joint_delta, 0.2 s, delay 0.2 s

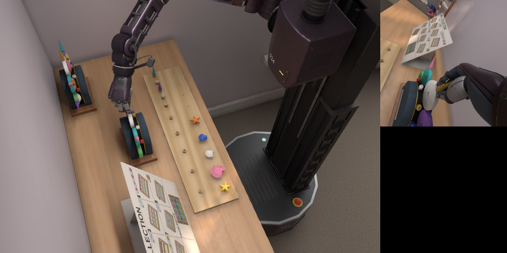R joints 103 33 -119 79 -55 35 149, 591 -76 238, 2 2 -100, 52 85 3, 2, tips 12 29 104, 21 49 106, 5 40 103, -8 36 47, -18 35 43. Torso joints 695. Base. Camera 641 646 1215, -18 -51 -84, -94 34 0

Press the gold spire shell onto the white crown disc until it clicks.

R500499500499501501500522t501491500i499509499m500518501r500498502l500499502 B500500500
